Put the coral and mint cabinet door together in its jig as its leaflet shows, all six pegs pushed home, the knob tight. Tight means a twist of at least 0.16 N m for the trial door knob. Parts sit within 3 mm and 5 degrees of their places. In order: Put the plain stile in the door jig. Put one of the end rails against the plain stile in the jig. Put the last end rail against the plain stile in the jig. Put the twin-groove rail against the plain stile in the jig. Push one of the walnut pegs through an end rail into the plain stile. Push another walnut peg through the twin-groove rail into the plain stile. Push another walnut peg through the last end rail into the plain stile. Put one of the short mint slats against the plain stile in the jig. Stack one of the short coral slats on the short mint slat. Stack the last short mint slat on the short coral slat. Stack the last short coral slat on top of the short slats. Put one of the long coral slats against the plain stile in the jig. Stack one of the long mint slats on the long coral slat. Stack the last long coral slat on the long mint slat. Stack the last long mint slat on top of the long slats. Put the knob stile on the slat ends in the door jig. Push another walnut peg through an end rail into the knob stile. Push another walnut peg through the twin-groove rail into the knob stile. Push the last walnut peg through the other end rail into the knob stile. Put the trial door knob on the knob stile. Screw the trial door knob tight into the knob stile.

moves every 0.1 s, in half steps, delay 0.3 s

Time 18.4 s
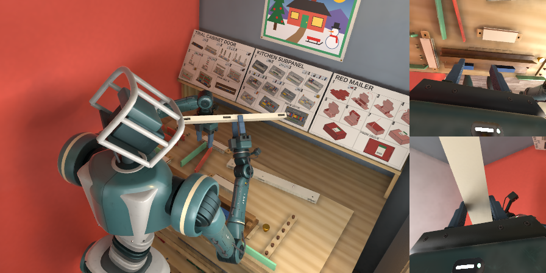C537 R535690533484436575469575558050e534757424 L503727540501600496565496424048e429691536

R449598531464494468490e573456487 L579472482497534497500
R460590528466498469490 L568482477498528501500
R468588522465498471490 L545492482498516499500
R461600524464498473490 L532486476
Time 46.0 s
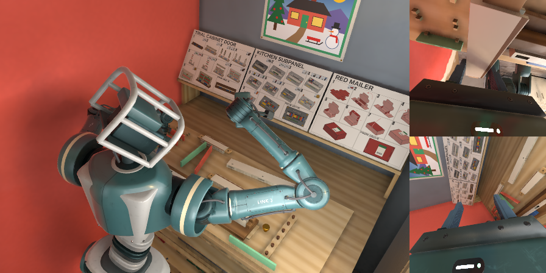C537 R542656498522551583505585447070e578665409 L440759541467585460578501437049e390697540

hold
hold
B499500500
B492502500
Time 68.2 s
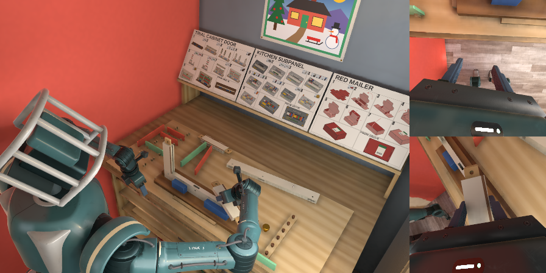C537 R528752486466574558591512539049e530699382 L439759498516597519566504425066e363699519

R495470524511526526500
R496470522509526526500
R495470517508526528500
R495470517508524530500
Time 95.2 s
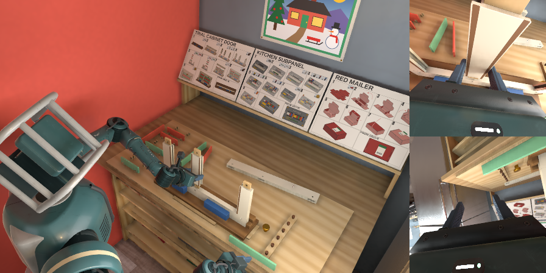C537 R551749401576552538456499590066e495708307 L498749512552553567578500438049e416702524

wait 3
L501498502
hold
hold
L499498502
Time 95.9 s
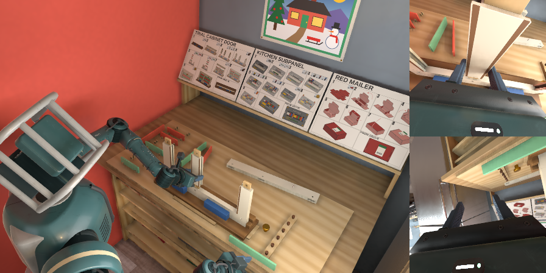C537 R551749401576552538456499590066e495708307 L498750512553553566578500438049e416702525

hold
L499504502
L499516502
L499526502
L499528502
L499522502
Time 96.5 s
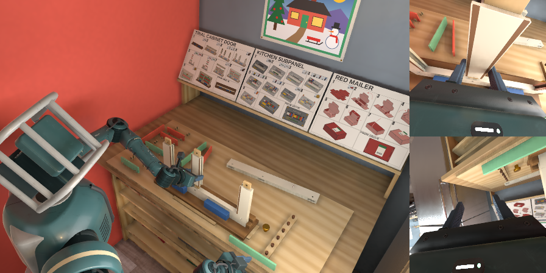C537 R551749401576552538456499590066e495708307 L498750512553553566578500438049e416703524

L501518502
L501512502
hold
hold
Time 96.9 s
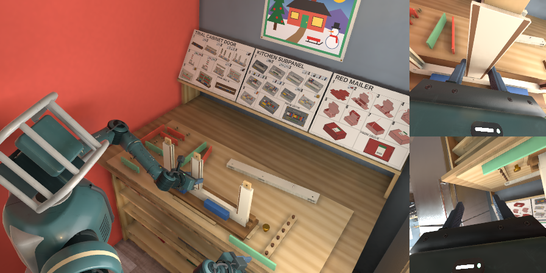C537 R551749401576552538456499590066e495708307 L498755512553553566578500438049e416705524

R510514524491494508461 L499506504500500500517
R522526546485488516500 L498504501
R528532561482484520500 L489498486
R527534563479482521500 L478488468e504496499
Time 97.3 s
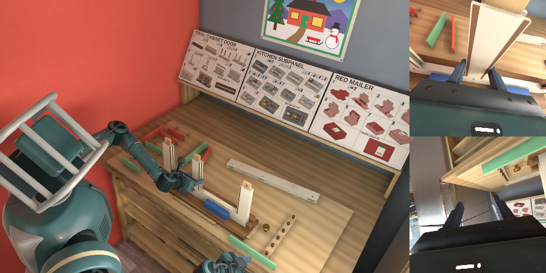C537 R551750402575555538454500589060e496708309 L498756512553553566578500438053e416705524

R525536564481480521500 L472482460e504494499
R525534564481480521500 L472478462e504496499
R527534564481480521500 L471474464e504496499
R527534563483478522500 L474472467
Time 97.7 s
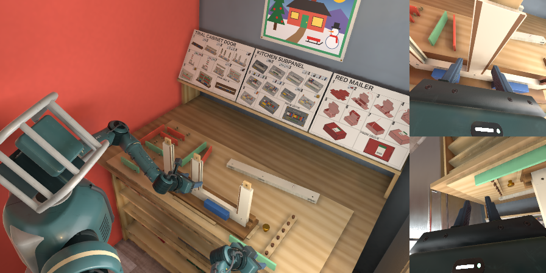C537 R558757415560570538443504582027e504709323 L494754507553553566578500438066e416705524

R525534562483478522500 L483482480
R523532561485478523500
R522528559485480521500 L500500500
R519524548489484515500
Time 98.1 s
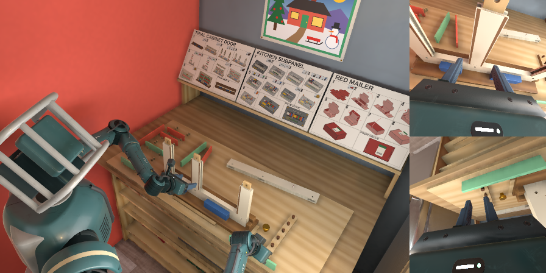C537 R564765429542584536430504572027e510708342 L489749501553553566578500438066e417704524

R511514526495490509500
hold
R502500499
hold
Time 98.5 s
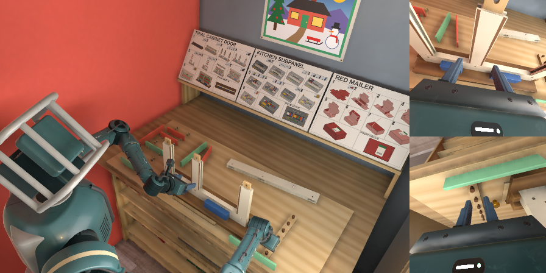C537 R567769439527591533422500563027e510709360 L489749501553553566578500438066e417704524

hold
R510520495500502500500
R518540489498504499500
R513548491
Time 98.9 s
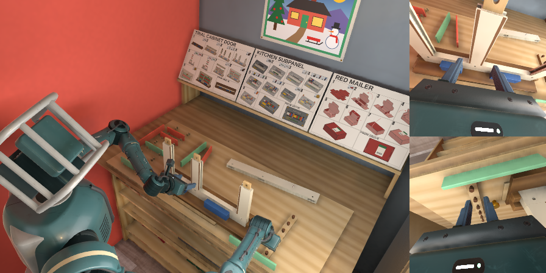C537 R568769439527590533422500563027e510709360 L489749501553553566578500438066e417704524

R505540497
R500524500
R499508502
hold
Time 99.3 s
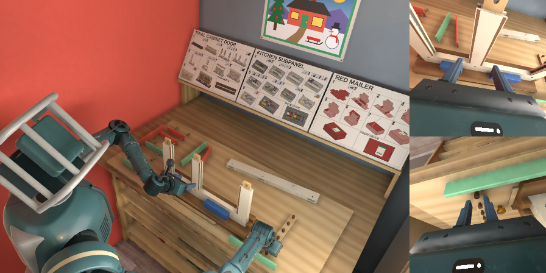C537 R570779437527591532423501564027e509713363 L489749501553553566578500438066e417704524

R499500498500500500473
hold
hold
hold
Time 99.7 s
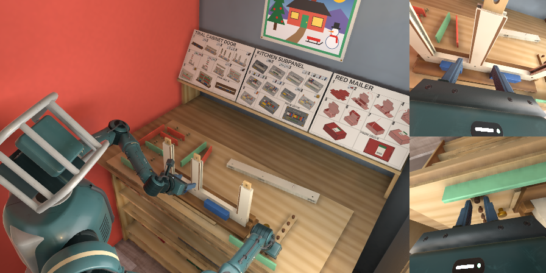C537 R570779437527591532423501564025e508713363 L489749501553553566578500438066e417704524

hold
hold
hold
R500488500
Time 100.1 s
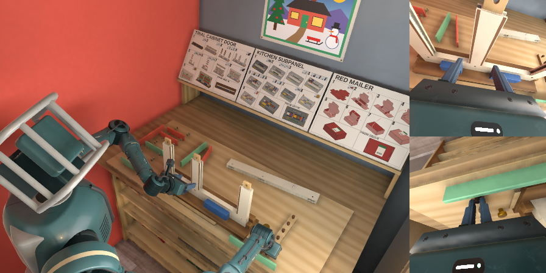C537 R570779437527591532423501564011e509713363 L489749501553553566578500438066e417704524

R500474500
R502460501e507476490
R502456501e507474490
R500470500e506482493
hold
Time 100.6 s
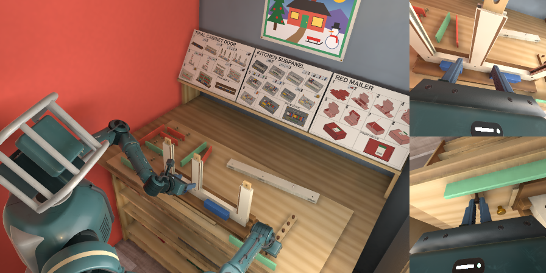C537 R570773437528591532423501564011e509711362 L489749501553553566578500438066e417704524

hold
R500500500
R499498502500498500500
R500486506500488494500
R503474511498476487500
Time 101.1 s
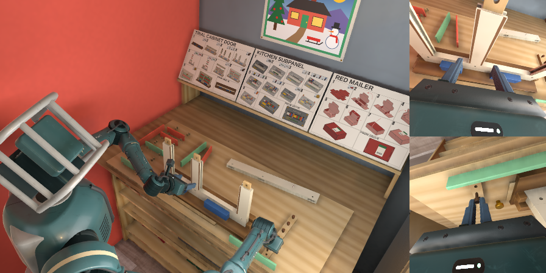C537 R570770437527591532423501564011e510708361 L489749501553553566578500438066e417704524

R505466512496470484500
R504464514497468482500
R502464513497468482500
R502464513495468482500
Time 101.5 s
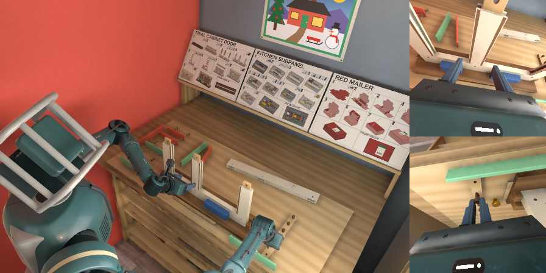C537 R571766439529589535415508552011e511707360 L489749501553553566578500438066e417704524

R504462516496468480500
R504462516496468480500
R500464515494468479500
R499464516494468479500
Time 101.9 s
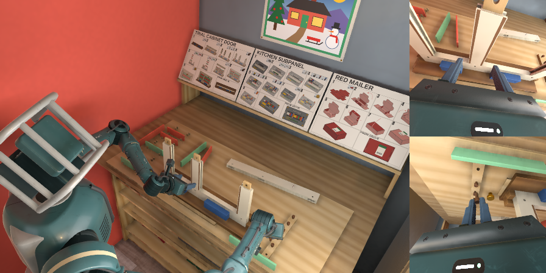C537 R571758442533586539407522530011e512704359 L489749501553553566578500438066e417704524

R499464516494470479500
R500464515494470479500
R500464515494470479500
R499462516494470477500e503478497
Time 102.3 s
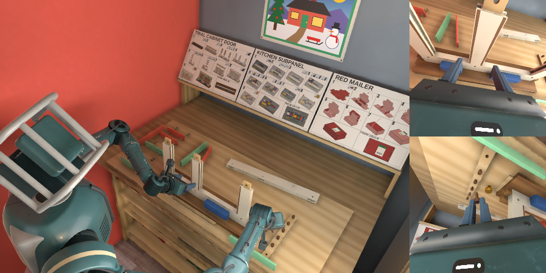C537 R571750446536583543407537506011e512701358 L489749501553553566578500438066e417704524

R497464516494470477500
R493464515492470477500
R489468515492470477500
R488468519492472477500
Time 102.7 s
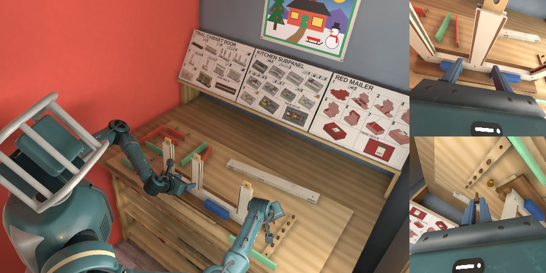C537 R571741449539579548417553481011e513697358 L489749501553553566578500438066e417704523

R482474518492472477500
R474482517490472476500
R471496512490472476500
R470508510490472476500
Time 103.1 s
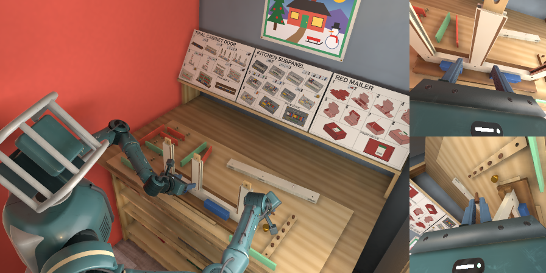C537 R567735453542575551434564461011e513694357 L489749501553553566578500438066e417704523

R472520504493474475500
R472524502491474474500
R475528501491474474500
R477530501490474476500
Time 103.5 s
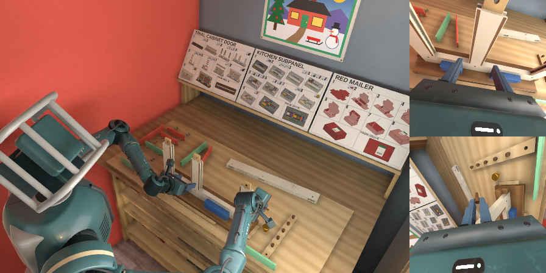C537 R562736455545571554453570447011e513694354 L489749501553553566578500438066e417704523

R477530501491474474500
R479528500489476474500
R482530499489476474500
R481532501490476472500e499508496
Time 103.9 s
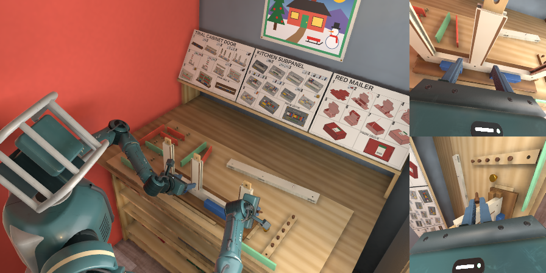C537 R556743455547566559482572433011e513697351 L489749501553553566578500438066e417704523

R481532501490476472500
R483530501490478472500
R483530501490478472500
R483532501488478471500
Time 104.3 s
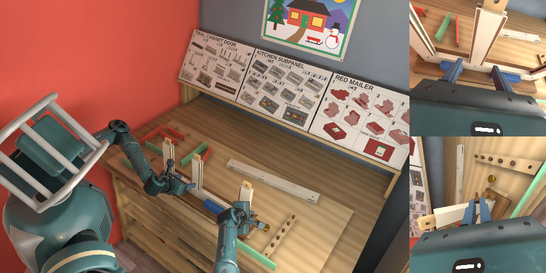C537 R552750455550561562509567426011e513699350 L489749501553553566578500438066e417704523

R482532503488478471500
R482532503488478471500
R482532503488480471500
R484532504488480471500
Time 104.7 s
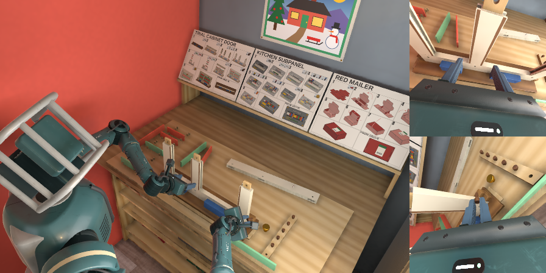C537 R548757456552556564535555424011e512703349 L489749501553553566578500438066e417704524

R484534506488480471500
R486530506488482469500
R485532508488482469500
R486530512488482469500
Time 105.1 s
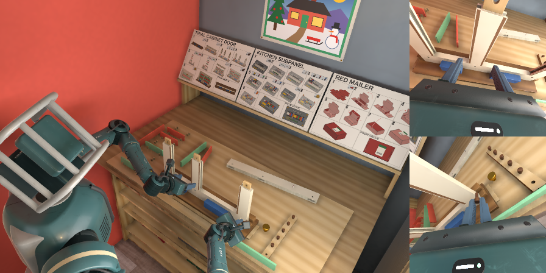C537 R545764457554551567556537426011e511707350 L489749501553553566578500438066e417704524

R487530517486482469500
R488526519486484471500
R489520522487486473500
R495514524489488476500
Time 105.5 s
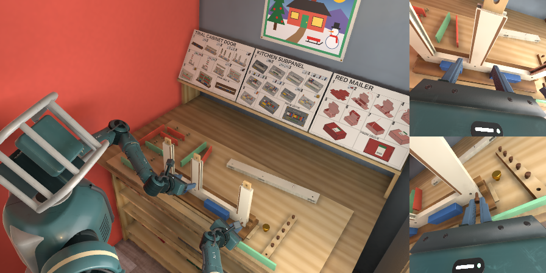C537 R542770460556546570572515432011e509712354 L489749501553553566578500438066e417704524

R497508516494492486500
hold
hold
R501500498500500500500
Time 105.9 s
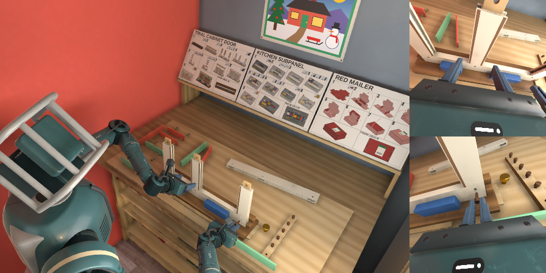C537 R541773464557542571578500437011e508714359 L489749501553553566578500438066e417704524

R502500501
R507500506501502498500
R512500510
R509500511
R508500509
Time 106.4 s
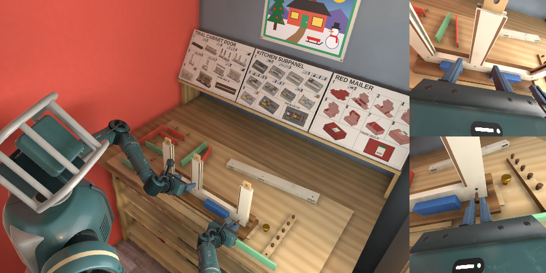C537 R542773464557542571578500437011e508715359 L489749501553553566578500438066e417704524

R506498508
R505500506
R503500503
hold
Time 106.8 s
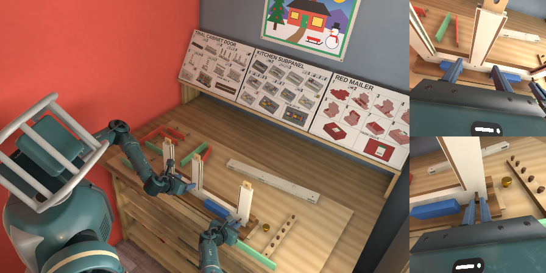C537 R543773466557542570578500437011e508715361 L489749501553553566578500438066e417704524

R502500501
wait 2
R507500506
R509500511
R511500514
R511500512
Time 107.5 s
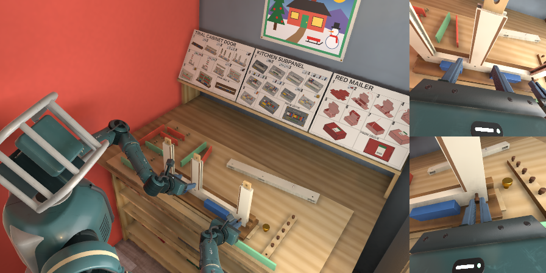C537 R544773467557542571578500437011e508715362 L489749501553553566578500438066e417704524

R509500511
R508500509
R505500506
hold
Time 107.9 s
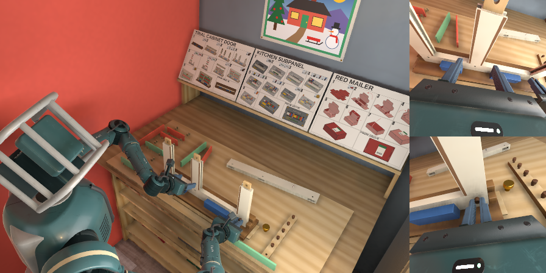C537 R546773470557542571578500437011e507715365 L489749501553553566578500438066e417704524

hold
R502500501 L495516511
R500500500500500500513 L487530521
L484536524
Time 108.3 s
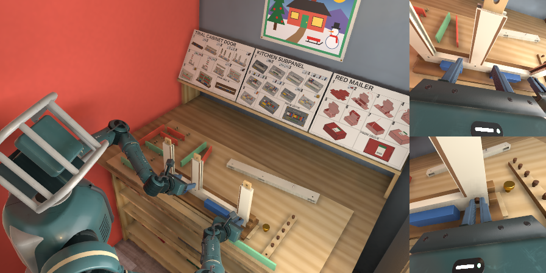C537 R546773470557542570578500437011e507715365 L489749501553553566578500438066e417704523

R499500498 L485530521
R491500487 L490518512
R482498476 L496506505
R471490464
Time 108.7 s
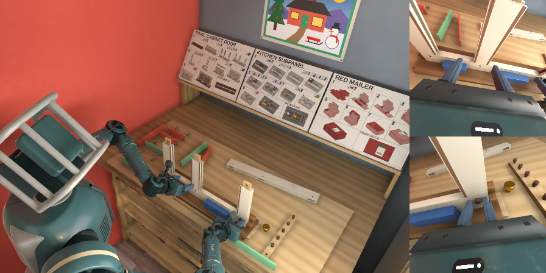C537 R546773470557542571578500437024e507715365 L486756506552553567578500438066e412706525

R461480455502500501503
R445480452
R432488454e504494459
R425494458
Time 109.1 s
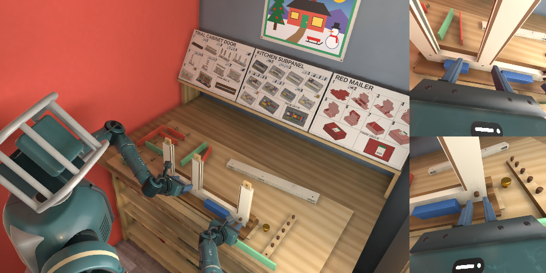C537 R540771463557542571578500437027e509714357 L486756506553553566578500438066e411706525

R424496460
R430500462
R442500470
R467500484
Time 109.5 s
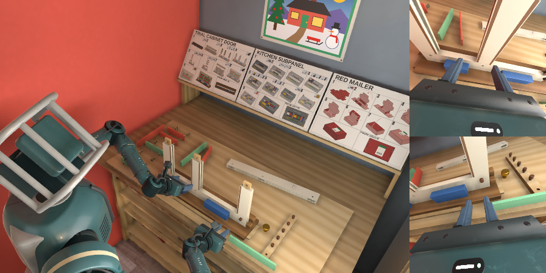C537 R525769454557541571578500437027e509714349 L486756506553553566578500438066e411706525

hold
R498502499
hold
hold
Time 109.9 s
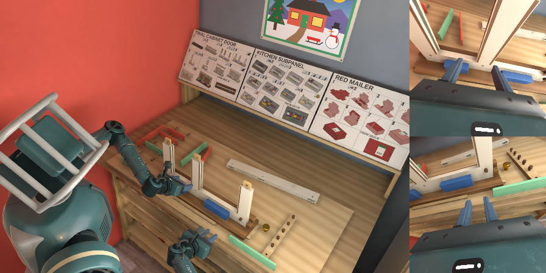C537 R517769449557541571578500437027e508716346 L486756506553553566578500438066e411706525

hold
B501499504
B502496515
B503492531
B504487546
B506484558
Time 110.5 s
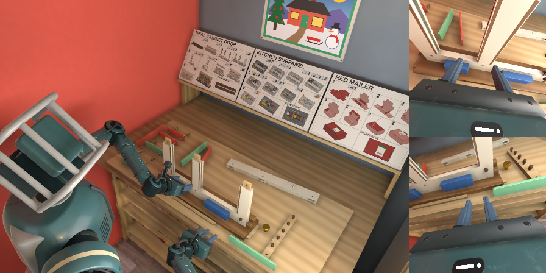C537 R516769450557541571578500438027e509716348 L485756507552553567579500439066e410706525

B507482566
B508481570
B507481569
B507483564
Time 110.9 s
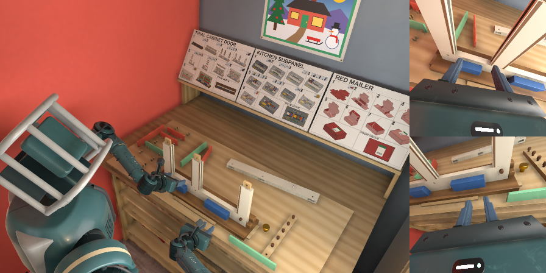C537 R512769463546541579586500450027e521716362 L473756514542553574587500451066e394706521

B506485556
B504489543
B502493527
B501497511
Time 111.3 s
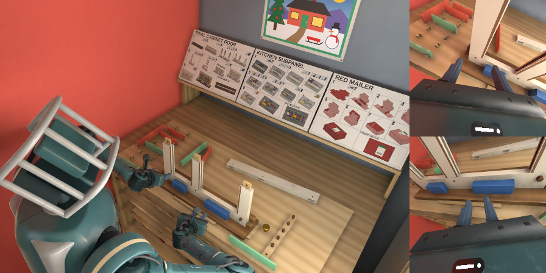C537 R503769480527541587595500470027e532716381 L453756522525553581596500471066e377706512

hold
hold
hold
hold
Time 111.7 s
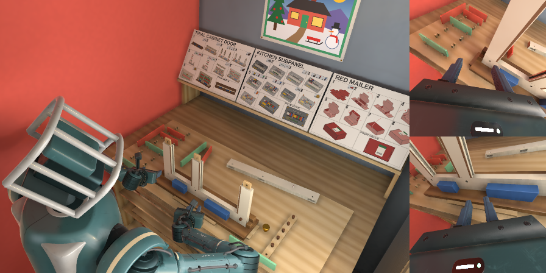C537 R500769484523541588597500475027e534716386 L449756523521553582597500475066e373706510

hold
R512492495498504512500
R526484491496510526500
R533480487496512532500
